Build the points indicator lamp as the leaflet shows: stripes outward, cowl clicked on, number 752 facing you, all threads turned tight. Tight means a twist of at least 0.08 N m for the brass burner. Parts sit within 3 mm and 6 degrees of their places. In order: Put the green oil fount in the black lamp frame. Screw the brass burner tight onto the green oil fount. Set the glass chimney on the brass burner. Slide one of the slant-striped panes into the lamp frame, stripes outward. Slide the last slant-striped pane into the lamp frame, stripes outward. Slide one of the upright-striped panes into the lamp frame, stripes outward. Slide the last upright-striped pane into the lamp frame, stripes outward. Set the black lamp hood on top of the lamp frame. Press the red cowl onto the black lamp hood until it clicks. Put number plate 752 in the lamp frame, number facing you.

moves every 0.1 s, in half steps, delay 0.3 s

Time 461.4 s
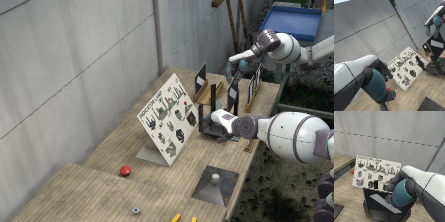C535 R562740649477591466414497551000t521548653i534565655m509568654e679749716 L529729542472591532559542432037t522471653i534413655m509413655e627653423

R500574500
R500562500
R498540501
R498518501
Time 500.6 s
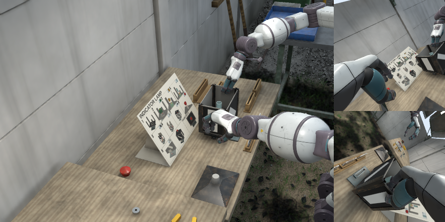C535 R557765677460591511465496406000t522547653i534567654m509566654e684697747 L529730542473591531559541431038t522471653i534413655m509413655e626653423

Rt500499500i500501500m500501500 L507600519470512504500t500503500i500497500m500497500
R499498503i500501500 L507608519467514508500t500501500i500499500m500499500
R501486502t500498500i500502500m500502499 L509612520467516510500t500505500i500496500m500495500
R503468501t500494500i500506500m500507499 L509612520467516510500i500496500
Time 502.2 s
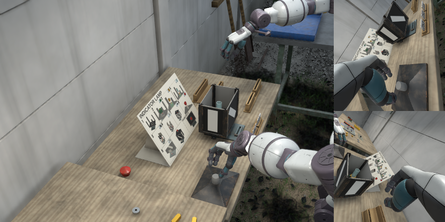C535 R567734718466594500410468470016t522540653i534576654m509577654e719681752 L533781549462592491536505407053t521479653i534405655m509405655e600680435

R508492533495518508500 L498500501
hold
hold
L500500500
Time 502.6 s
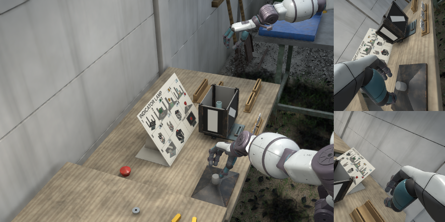C535 R570729732458591499409458498016t522540653i534576654m509577654e729678750 L533781549462592491536505407053t521479653i534405655m509405655e600680435

R500500500500500500500
hold
hold
L502500499
hold
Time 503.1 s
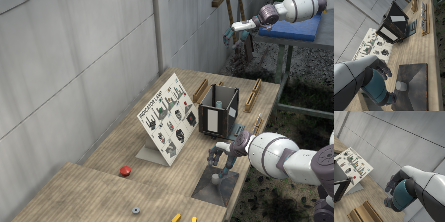C535 R570729732458591500409458498016t522540653i534576654m509577654e729678750 L532781549462592491536505407053t521479653i534405655m509405655e600680435

hold
hold
L497518502t500499500i500501500m500501500
L493538504
L494556506
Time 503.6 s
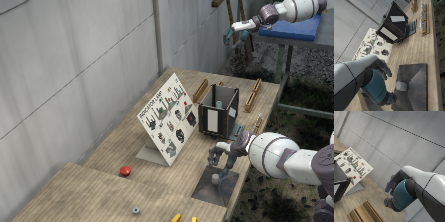C535 R570729732458591500409458498016t522540653i534576654m509577654e729678750 L533781549462592491536505407053t521479653i534405655m509405655e600680435

L494558506e480526517
L498554504
L498540501
L503522501
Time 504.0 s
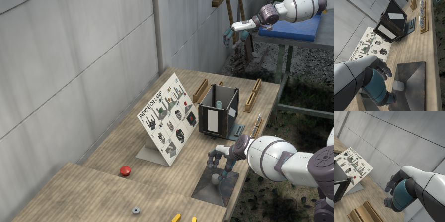C535 R570729732458591500409458498016t522540653i534576654m509577654e729678750 L532789549462592491536505407052t521478653i534406655m509406655e597685438

L502508499
hold
hold
hold
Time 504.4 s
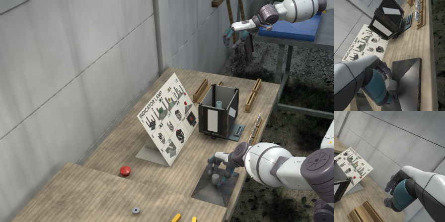C535 R570728732458591500409458498016t522540653i534576654m509577654e729678750 L531796550462592491536505407052t521478653i534406655m509406655e596688439

hold
L498500501
L497500499
hold
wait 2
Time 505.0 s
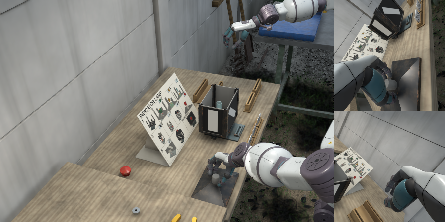C535 R570729732458591500409458498016t522540653i534576654m509577654e729678750 L531796550462592491536505407052t521478653i534406655m509406655e596688439

Lt500497500i500504500m500505500
Lt500495500i500506500m500506500
Li500506500m500506500
Lt500496500i500506500m500506500
Lt500496500i500506500m500506500
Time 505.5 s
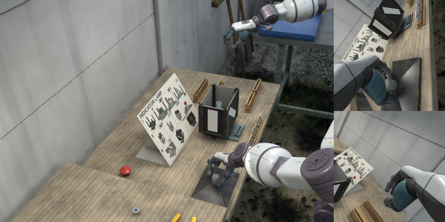C535 R570729732458591500409458498016t522540653i534576654m509577654e729678750 L531796550462592491536505407046t521476653i534409655m509410655e596688439

Lt500496500i500506500m500506500
Lt500496500i500506500m500506500
Lt500496500i500506500m500506500
Lt500495500i500501500m500506500
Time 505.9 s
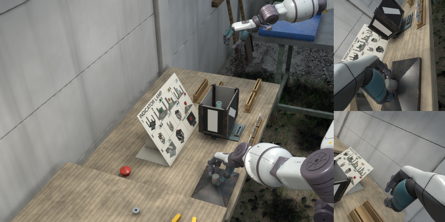C535 R570729732458591500409458498016t522540653i534576654m509577654e729678750 L531796550462592491536505407034t522471653i534417655m509417655e596688439

L500500500t500495500m500506499
Lt500499500i500503499m500502499
Lt501489497i499509498m499506497
Lt502479494i498513497m499511495
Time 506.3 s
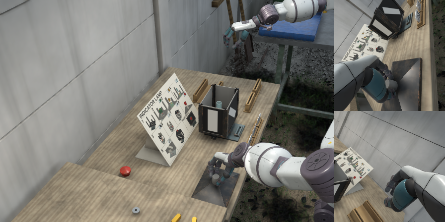C535 R570729732458591500409458498016t522540653i534576654m509577654e729678750 L531796550462592491536505407026t522468654i534420655m509423655e596688439

Lt502474492i498513496m499512494
Lt502474492i498514496m499512495
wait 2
L502476503
L501452509
L502422527
L506408545t502471490i497516494m500513494
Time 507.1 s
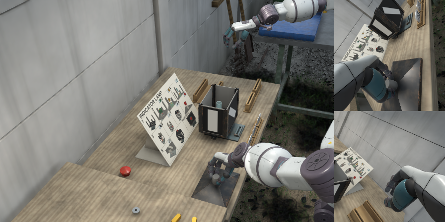C535 R570729732458591500409458498016t522540653i534576654m509577654e729678750 L531795550462592491536505407022t522466653i534422655m509425654e596687439

L507400559
L508402565
L507404568
L508406569
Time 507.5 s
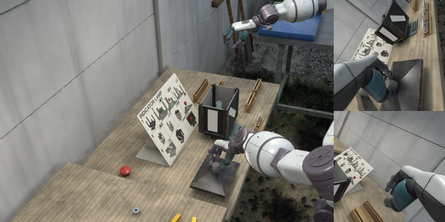C535 R570728732458591500409458498016t522540653i534576654m509577654e729678750 L532778558462592491536505407022t522466653i534422655m509425654e595683439

L507408570
L509408574500502500500e453502539
L510412576e447502548
L510414580e442506555
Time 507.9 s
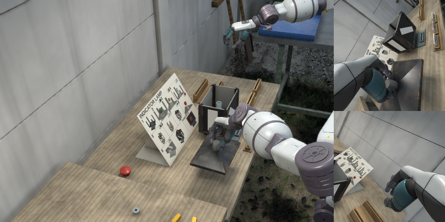C535 R570729732458591500409458498016t522540653i534576654m509577654e729678750 L534758572462592491536505407022t522466653i534422655m510425654e589684444

L512424583e437514567
L512426591e432514577
L517446599e428520591
L519464607e426524606
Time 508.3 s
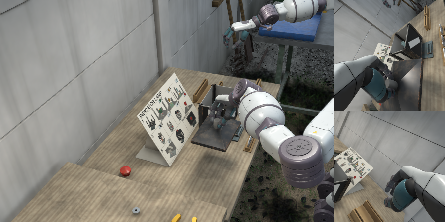C535 R570729732458591500409458498016t522540653i534576654m509577654e729678750 L536741588462592491535505407022t522466653i534422655m510425654e577686455

L520480613e429528616
L519490614e437530621
L519494614e445528623
L520498613e452524623
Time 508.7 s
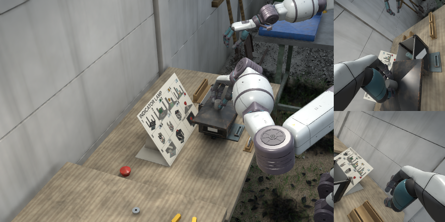C535 R570729732458591500409458498016t522540653i534576654m509577654e729678750 L539733609463592491535505407022t522466653i534422655m510425654e562690476

L523502614e460524626
L520502613e468520623
L521506611e476518621
L520516602e485520609
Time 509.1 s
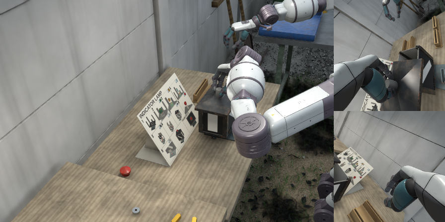C535 R570729732458591500409458498016t522540653i534576654m509577654e729678750 L543733633463592490536505407022t522466653i534422655m510425654e552696501

L516530570e496524572
L506540534501500502500e504524530
L503532505
hold
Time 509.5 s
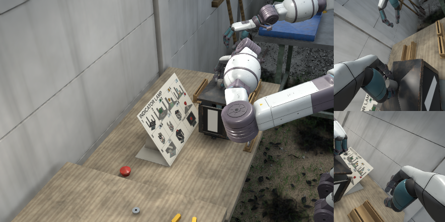C535 R570729732458591500409458498016t522540653i534576654m509577654e729678750 L547736653462592490535505407022t522466653i534422655m510425654e549700523

L501498497
L500500500
hold
hold
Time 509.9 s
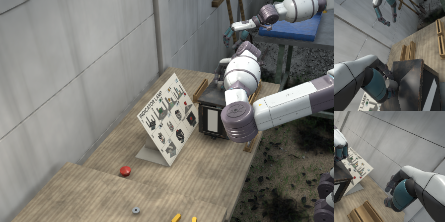C535 R570728731458591500409458498016t522540653i534576654m509577654e729678750 L547740654462592491536505407022t522466653i534422655m510425654e549702523

L499500498
L497502499502498499500
L494506501502496496500
L495508503502496496500
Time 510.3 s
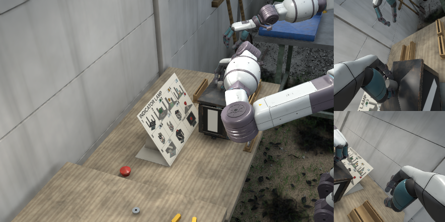C535 R570729732458591500409458498016t522540653i534576654m509577654e729678750 L547741654462592491535505407022t522466653i534422655m510425654e549702523

L495510503503496498500
L498510501
L499508498
L499508498
